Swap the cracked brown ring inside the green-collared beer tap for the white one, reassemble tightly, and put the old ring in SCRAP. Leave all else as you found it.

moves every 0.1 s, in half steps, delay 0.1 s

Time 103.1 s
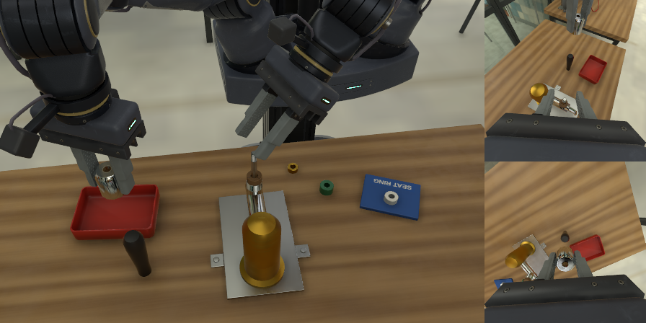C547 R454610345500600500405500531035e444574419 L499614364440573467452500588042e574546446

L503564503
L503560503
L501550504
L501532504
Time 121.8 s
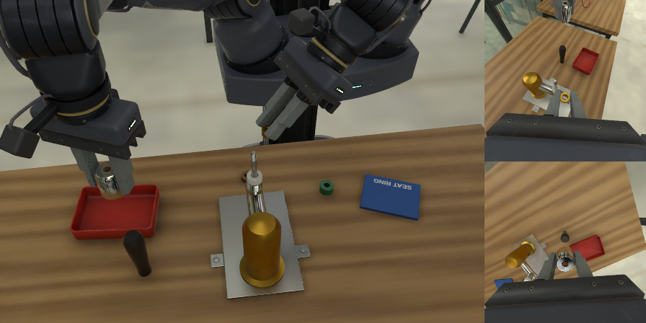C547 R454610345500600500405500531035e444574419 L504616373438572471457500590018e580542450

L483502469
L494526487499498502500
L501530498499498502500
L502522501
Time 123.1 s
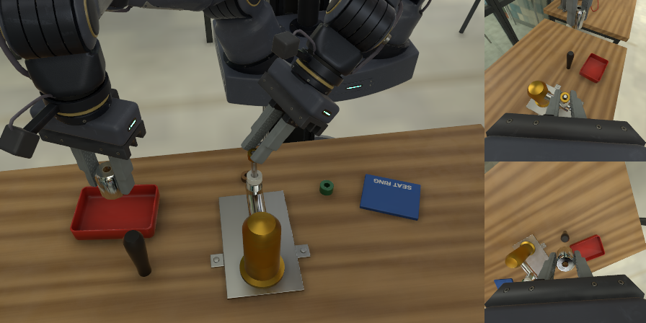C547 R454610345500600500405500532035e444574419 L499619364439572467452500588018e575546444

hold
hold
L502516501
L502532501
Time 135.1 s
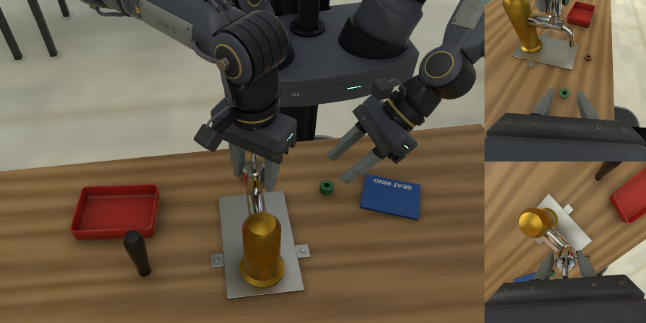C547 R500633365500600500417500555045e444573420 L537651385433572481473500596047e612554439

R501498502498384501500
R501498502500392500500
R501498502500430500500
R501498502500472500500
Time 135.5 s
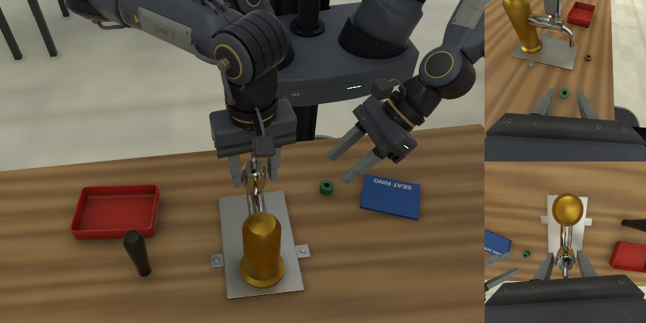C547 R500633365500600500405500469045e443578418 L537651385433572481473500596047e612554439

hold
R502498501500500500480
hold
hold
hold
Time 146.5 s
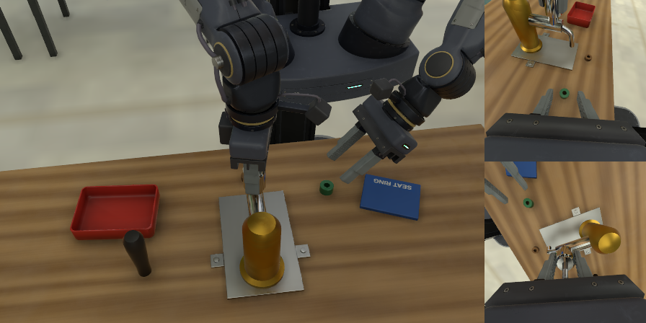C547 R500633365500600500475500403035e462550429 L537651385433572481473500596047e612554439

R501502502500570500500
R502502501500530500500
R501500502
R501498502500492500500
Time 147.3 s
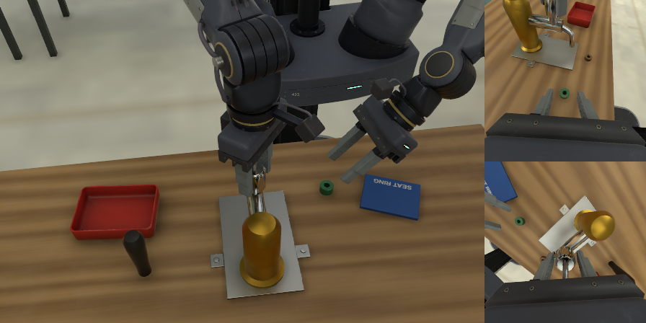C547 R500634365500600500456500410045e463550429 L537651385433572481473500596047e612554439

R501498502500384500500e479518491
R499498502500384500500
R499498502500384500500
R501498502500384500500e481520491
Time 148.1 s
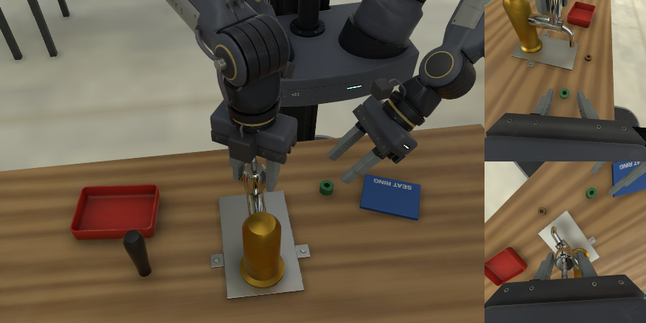C547 R500634365500600500594500466045e455557426 L537651385433572481473500596047e612554439

R501498502500384500500
R501498502500384500500e483526490
R501498504500382500500
R501498502498382501500
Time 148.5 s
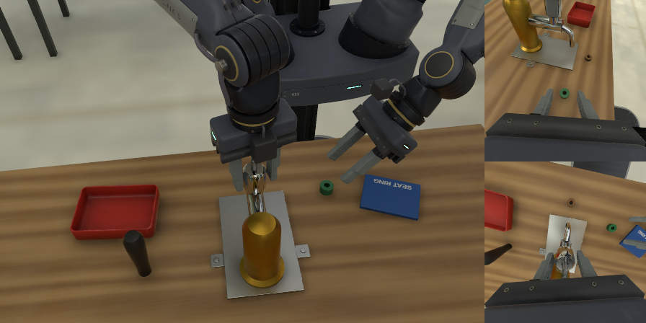C547 R500634365500600500593500536045e451561424 L537651385433572481473500596047e612554439

R501498502498382501500e482526488
R501500502500384500500
R501500502500384500500
R501498502500386500500e489526489
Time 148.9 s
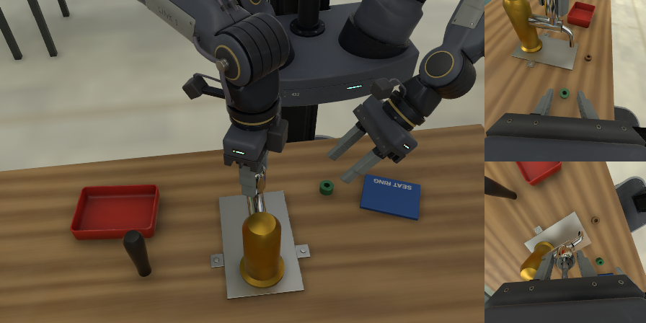C547 R500634365500600500525500597045e448566423 L537651385433572481473500596047e612554439

R501498504500384500500
R501498502500384500500e488530487
R501498502498382501500
R501500502498384501500
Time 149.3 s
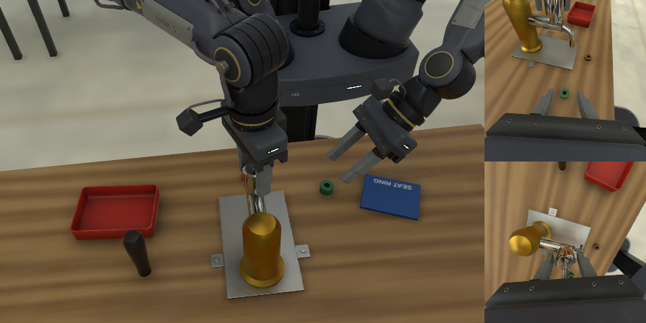C547 R500634365500600500446500584045e445571421 L537651385433572481473500596047e612554439

R501498502500382500500e492530488
R502498501500384500500
R501498502500386500500
R501498504498390501500e495526489
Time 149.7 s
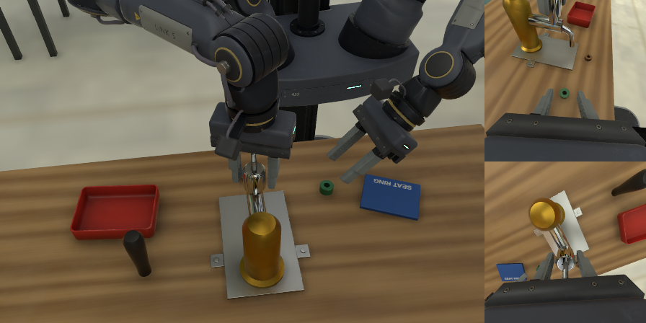C547 R500634364500600500401500516045e443577419 L537651385433572481473500596047e612554439

R501498502498428501500
hold
R501498502500496500500
R501498504500500500480
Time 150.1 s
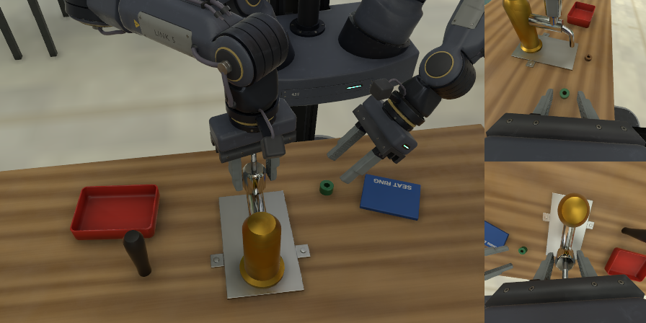C547 R500634365500600500406500465045e442580417 L537651385433572481473500596047e612554439

hold
hold
hold
hold
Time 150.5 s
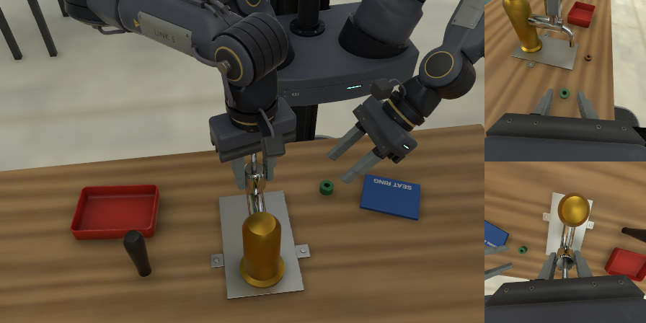C547 R500634365500600500407500465035e442580418 L537651385433572481473500596047e612554439

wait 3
R502500501500546500500 L494512500500500500492
R502502501500590500500 L487528497
R502502501500612500500e507482504 L481542497
R502504501500612500500 L480548495
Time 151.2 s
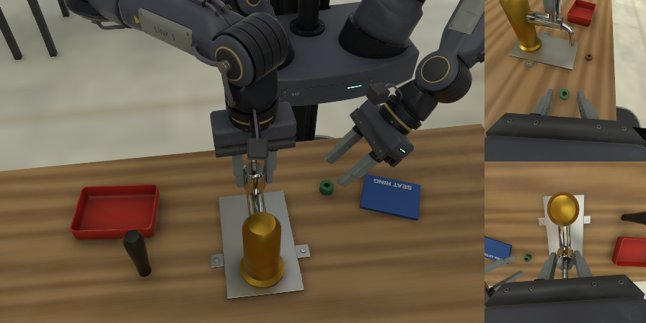C547 R500634365500600500400500495034e443577418 L535654385433572482473500596043e612556437

R501504502500614500500 L482538497
R501504502500616500500e510478507 L491524498500500500478
R501504502500614500500 L498508499
R502504501500614500500e510482506
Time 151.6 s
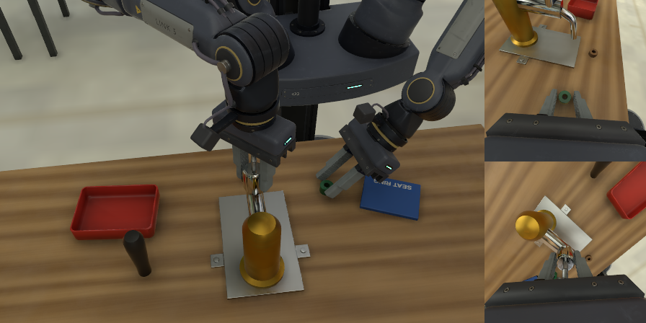C547 R500634365500600500428500569034e444573420 L532662384433572482473500596025e611562431

R502504501500614500500
R502504501499616498500
R501502502500618500500e512480507 L501500502500500500494
R499502502500618500500
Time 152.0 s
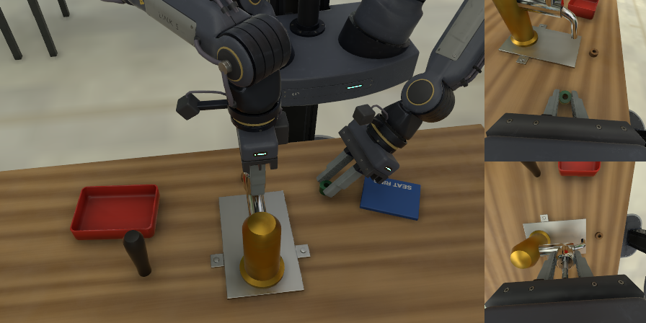C547 R500634365500600500499500600035e447568422 L531662384433572482473500596022e611562431

R499502502500620500500
R499502502499612498500e513480509
R499502504500570500500
R499502504500530500500
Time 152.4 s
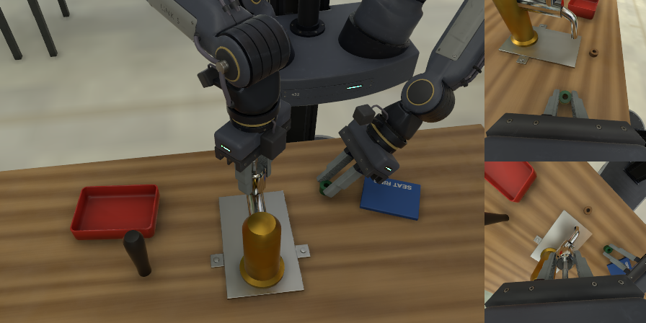C547 R500634364500600500572500570036e450563424 L531662383433572482473500596022e611562431

R501502504500508500500
hold
hold
R501502504500502500510
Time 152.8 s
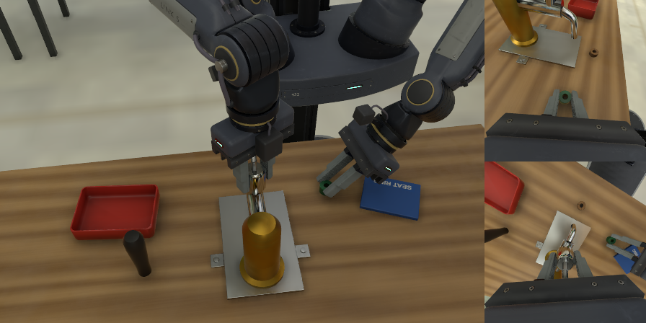C547 R500634364500600500580500560035e450562424 L531662383433572482473500596022e611562431

hold
hold
hold
hold
hold
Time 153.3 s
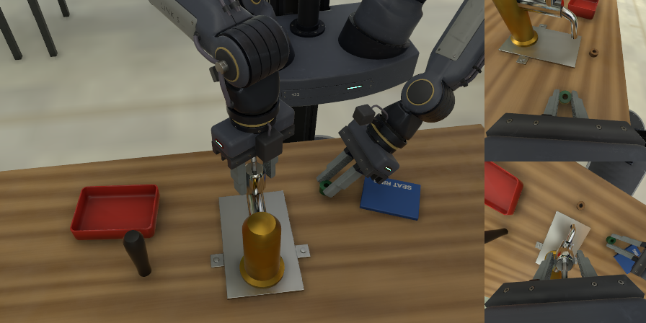C547 R500634365500600500581500559045e450562424 L531662383433572482473500596022e611562431

R501498502500492500500
R501498502500458500500
R501498502500422500500
R501498502500402500500e486524487
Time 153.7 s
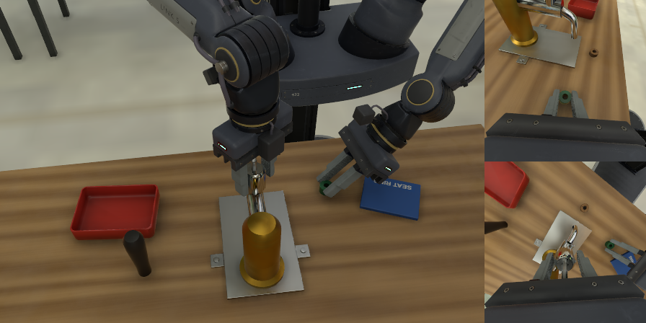C547 R500634365500600500568500573045e450563424 L531662383433572482473500596022e611562431

R501498502500398500500
R501498502500398500500
R501498502498396501500e489526489
R501498502498400501500
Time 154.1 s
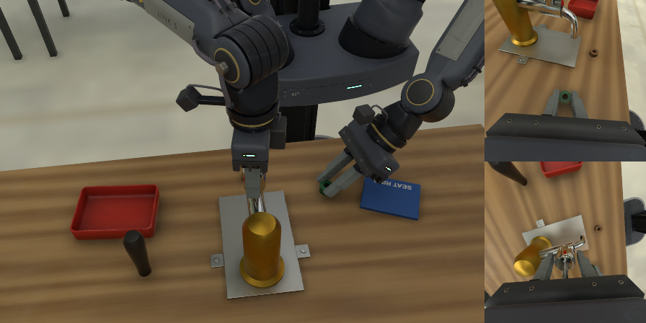C547 R500634365500600500501500600045e447567422 L531662384433572482473500596022e611562431

R501498502500398500500
R502496501500396500500e492526488
R501496502498406501500
R501498502498440501500
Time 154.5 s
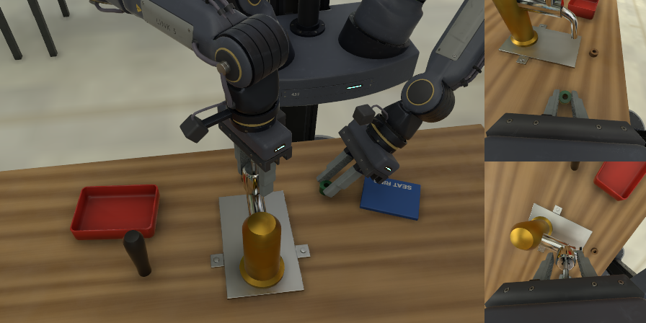C547 R500634365500600500434500575045e445572420 L531662384433572482473500596022e611562431

R501498504500476500500
hold
R501498502500500500480
hold
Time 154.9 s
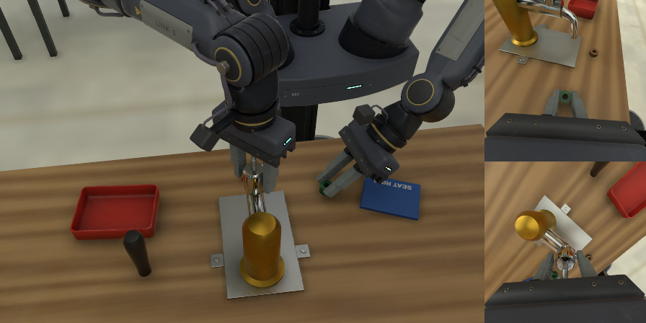C547 R500634365500600500422500562045e444573420 L531662384433572482473500596022e611562431

hold
hold
hold
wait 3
R501500502500540500500
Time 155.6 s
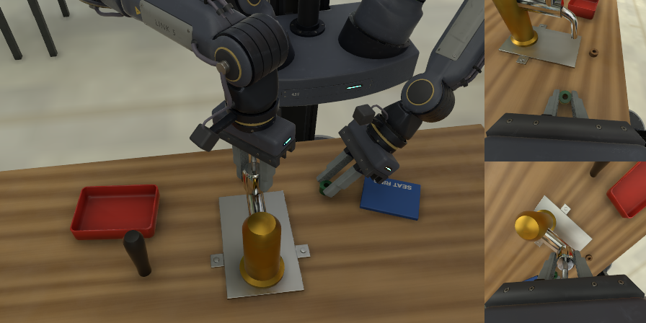C547 R500634365500600500422500562034e444573420 L531662384433572482473500596022e611562431

R501502502500578500500e507488502
R501502502500598500500
R501502502500602500500
R502502501500602500500e510484506
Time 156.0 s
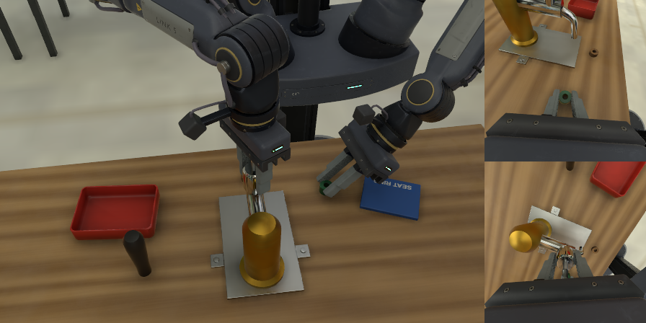C547 R500634365500600500454500589035e445571421 L531662384433572482473500596022e611562431

R501502502500602500500
R499502502500600500500
R501502502500598500500e512482505
R499502502500602500500
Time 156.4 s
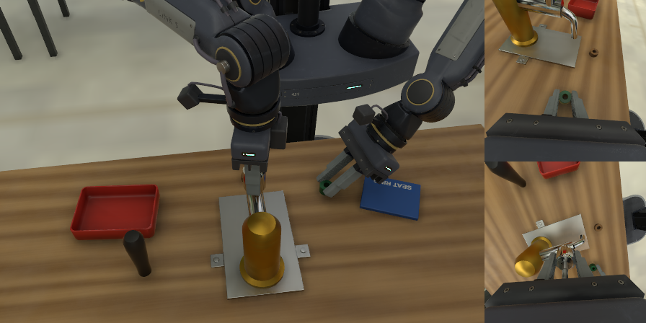C547 R500634365500600500521500598036e448566422 L531662384433572482473500596022e611562431

R501502504500596500500
R501502504500562500500
hold
R501502504500508500500
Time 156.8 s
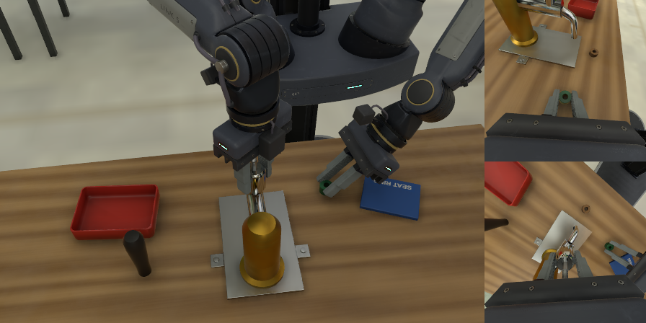C547 R500634365500600500572500569036e450563424 L531662384433572482473500596022e611562431

hold
hold
R501502504500502500517
hold
hold
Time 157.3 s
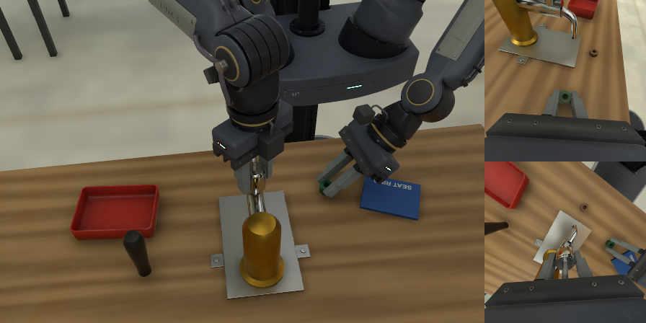C547 R500634364500600500574500567035e450562424 L531662384433572482473500596022e611562431

hold
hold
hold
R501496502 L501498502
R501484502 L501486502
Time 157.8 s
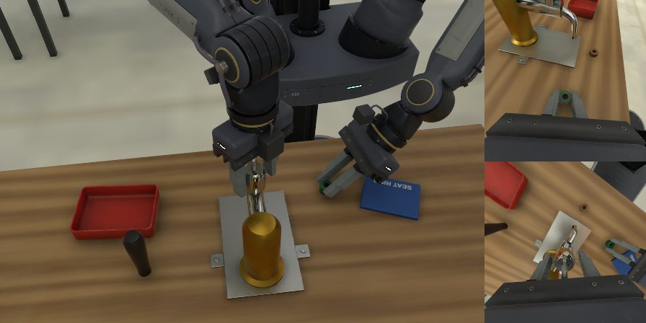C547 R500634365500600500575500566052e450563424 L531662384433572482473500596022e611562431

R501468502e501498502 L501468502500498500500
R501440504 L495436497500494500500
R499424502 L488412493500492500500
R491424498500492500500 L475398486498490499500
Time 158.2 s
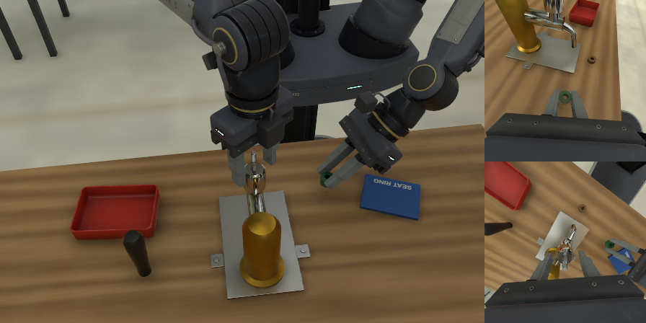C547 R500626365500600500575500566052e450561425 L531653383433572480471499596022e609557434

R479444491500484500500 L466398481498490501500
R453470480500476500500 L453400472500490500500
R431490469500468500500 L445404467500490500500
R418510465500464500500e473528493 L436410464500488500500
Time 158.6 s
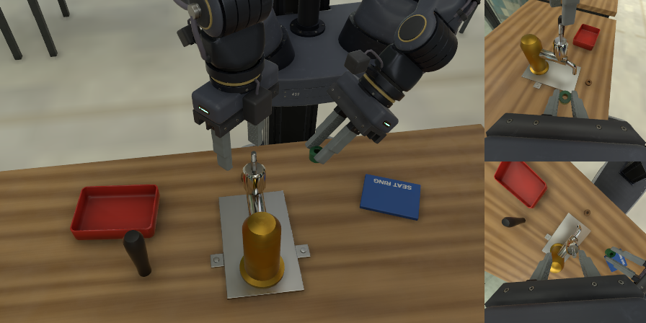C547 R495616363500600500568500574052e451558427 L524635379435572476465500594022e599545445

R413520464500462500500e470536490 L434416462500488500500
R413528462498462501500e470538490 L429424460500488500500
R415532461499462502500 L431428459498490501500
R418534465499462502500 L438448465498492501500
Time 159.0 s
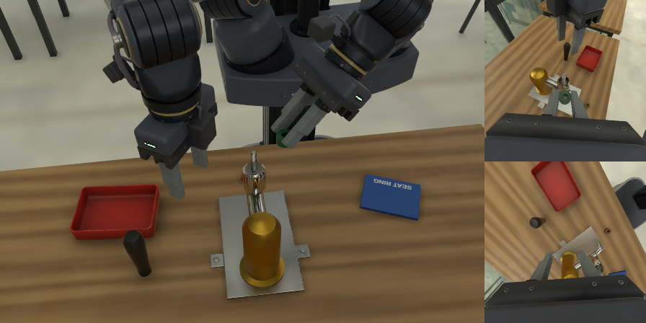C547 R477620355501600500546500589052e445565426 L510617371437572471457500590022e584542449

R420538466500462500500 L453470472498492501500
R427542468500464500500 L470502481
R437544474499468502500 L485526492
R460536484499476502500 L498532499501498502500
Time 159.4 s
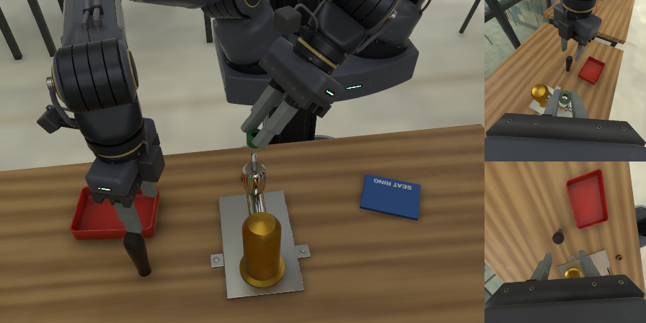C547 R458629346501600501518499598052e441573423 L499612364439572467453501588022e574544448

R481524493498484501500 L503522503
R496512499 L504510505
hold
hold
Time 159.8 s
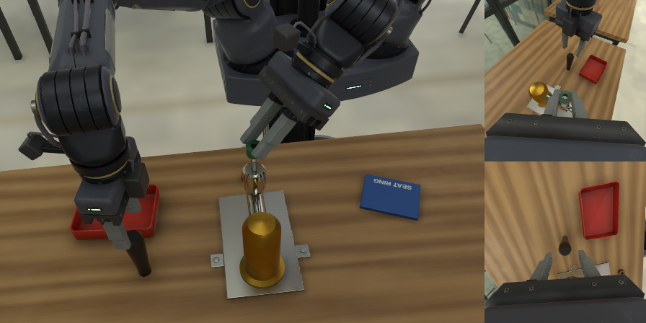C547 R454634345500600500508500600052e440576422 L499616364439572467452500588022e574545446

L501498502
R502498501500500500496
R502508501 L501506502
R502524501e493518496 L502514501
R503550503e488528493 L502520501
R503568503 L502518501
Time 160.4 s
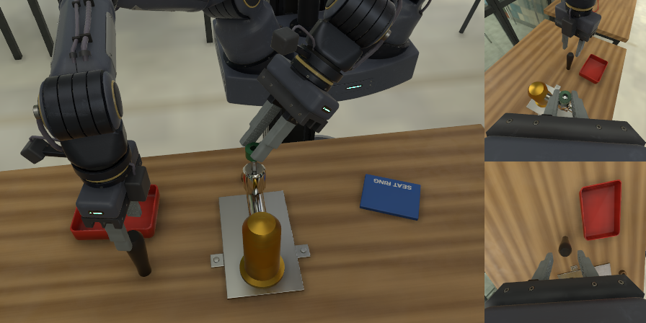C547 R454637344500600500508500600048e439578421 L499618364439572467452500588022e574546445

R502564501 L502510501
R502552501
R502532501 L501498504
R501520504
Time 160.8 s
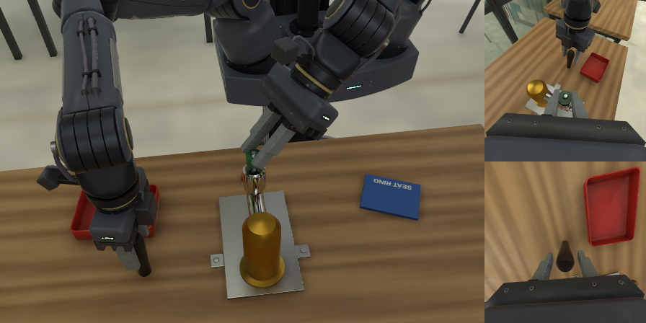C547 R455648344500600500508500600048e437583420 L499620364439572467452500588022e574547444

hold
hold
hold
R501496502500500500472
hold
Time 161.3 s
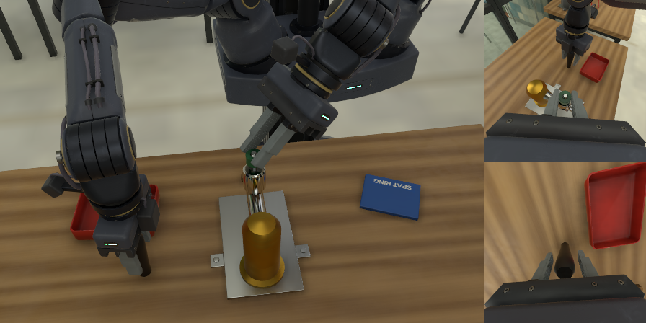C547 R455652344500600500508500600048e436584420 L499620364439572467452500588022e574547444

R502498501
hold
hold
hold
hold
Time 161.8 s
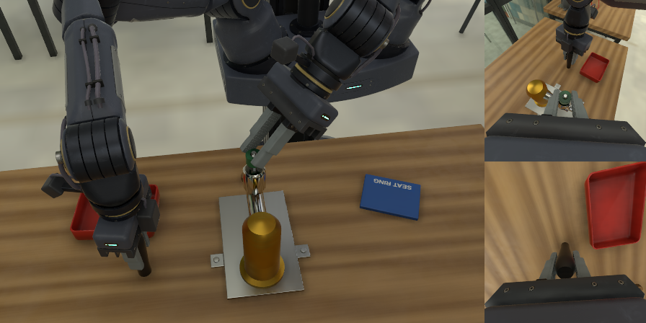C547 R455652344500600500508500600030e437584420 L499620364439572467452500588022e574547444

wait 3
R501484502 L502506501
R501468502 L502514501
R502444501 L503518503
R503430503e509480504 L501514504
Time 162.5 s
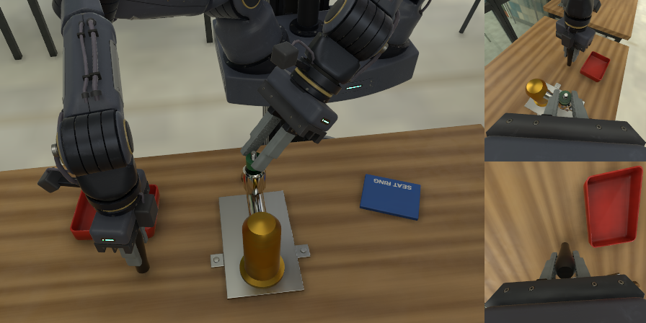C547 R455649344500600500508500600030e437583421 L499622364439572467452500588022e574547444

R503436503
R501458504 L502502501500500500517
R501480502
R501490502 L502498501
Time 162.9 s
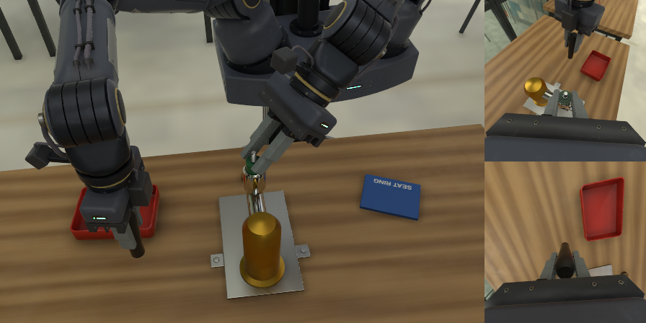C547 R455638344500600500508500600030e438579421 L499624364439572467452500588022e574548443

hold
hold
hold
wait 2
R502490501500494500500 L522480513
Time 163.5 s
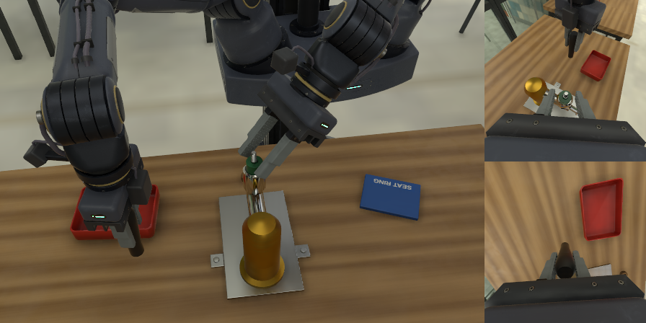C547 R455637344500600500508500600030e439578421 L499624364439572467452500588039e574548443

R503480503500488500500 L544460525e540472524
R510462506498478501500 L565450532
R515452508498470501500 L571458532
R522444513500464500500 L583466531
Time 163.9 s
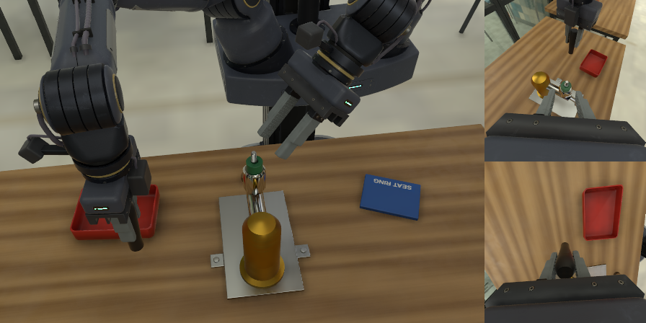C547 R456633345500600500497500600030e439577422 L508617368439572467452500588039e581543448

R529444515500462500500 L593474530
R536448517501462502500 L595482528
R539452520500460500500 L596488525500500500540
R541454522500460500500e507488504 L596492523
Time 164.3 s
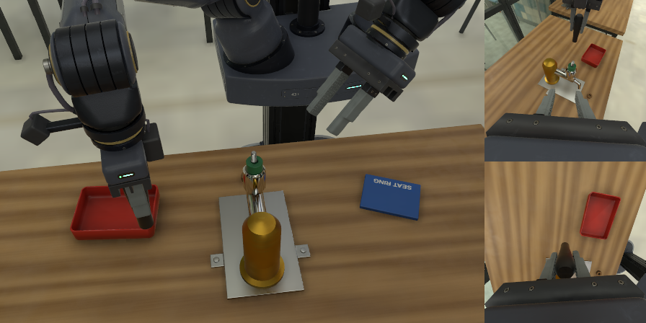C547 R461623347500600500473500596030e442572423 L525612373439571466452500588039e594537456

R544456523500462500500 L598494523
R548460522500462500500 L591498520
R548462524500462500500 L578500518
R548462524500460500500 L556500514
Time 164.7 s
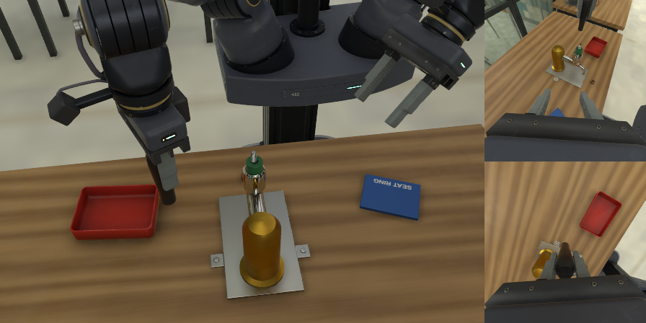C547 R471613352500600500444500583030e443569424 L546611378439571466452500588065e605536464

R549464526500460500500 L534500509
R550466523500462500500 L516500504
R548468524500462500500
R551468525500462500500
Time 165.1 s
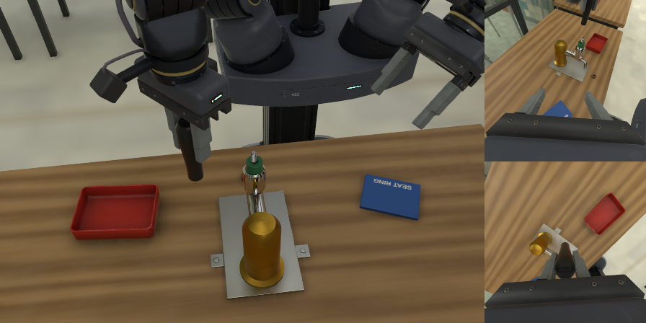C547 R481606356500600500423500564030e446565425 L553611379439572467452500588079e609535467

R551470527500462500500e519480503
R553474527500462500500
R553478527500462500500e521482502
R553488525499462498500e521482502
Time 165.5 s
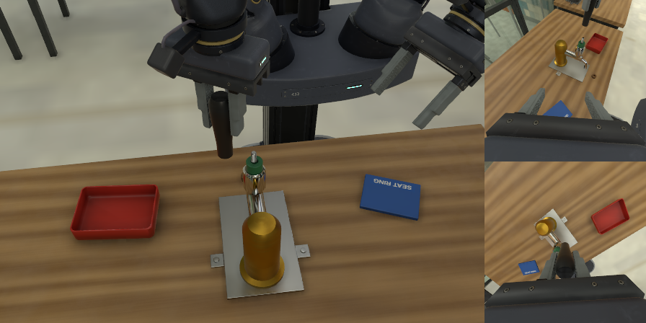C547 R492601361500600500408500540030e450561425 L553611379439572467452500588079e609535467

R548500522500466500500
R531518516500474500500
R515534510500482500500
R503532503
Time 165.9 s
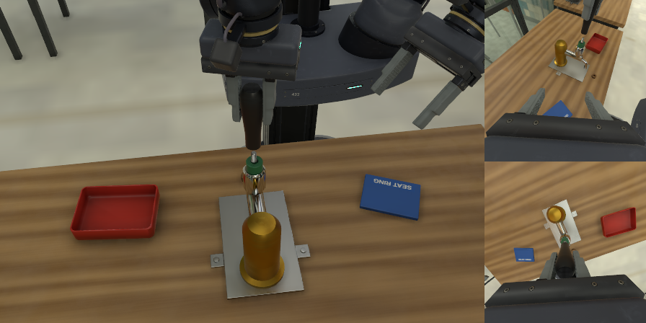C547 R500603365500600500402500519030e453559425 L553611379439572467452500588079e609535467

R501522502
hold
hold
R501498502
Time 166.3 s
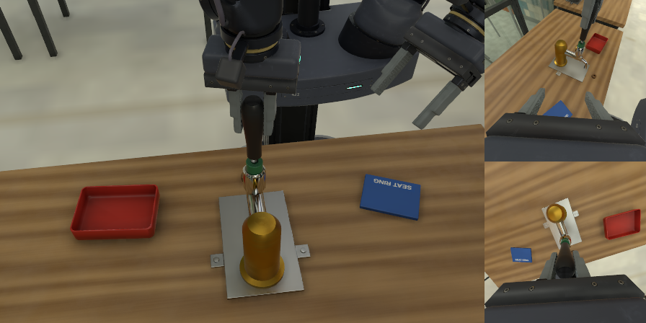C547 R500607365500600500401500517030e451560425 L553611379439572467452500588079e609535467

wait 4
R499498502
hold
hold
hold
R501504502
R501510502
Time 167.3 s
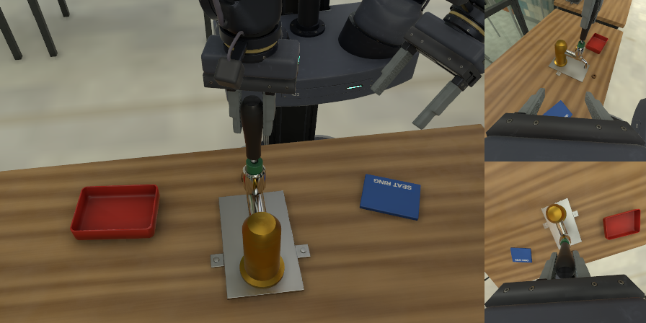C547 R500607365500600500401500517030e451560425 L553611379439572467452500588079e609535467

R501514502
R501512504
hold
R500502500
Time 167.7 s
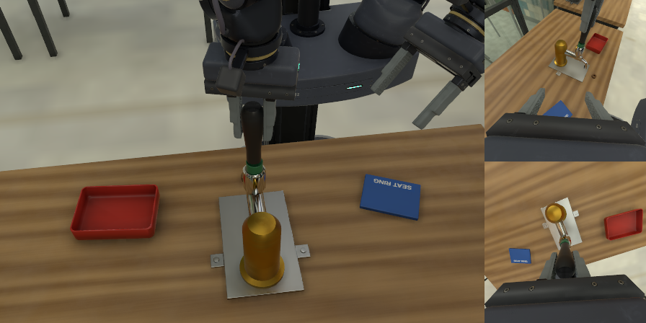C547 R500609365500600500401500517030e451561425 L553611379439572467452500588079e609535467

hold
hold
R501502502500546500500
R501502502500592500500
R501502502500614500500e511484509
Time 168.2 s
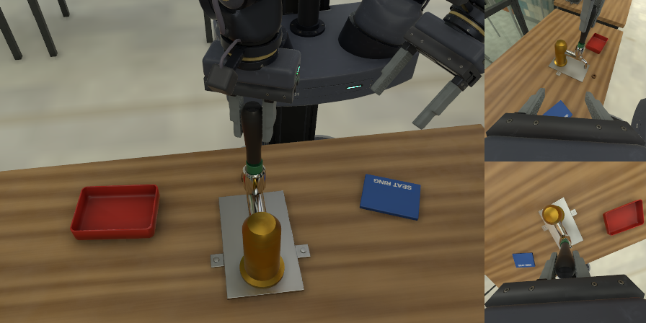C547 R500609365500600500404500528030e451560425 L553611379439572467452500588079e609535467

R501502502500616500500
R499502502500618500500
R499502502500618500500
R499502502500620500500e511484509
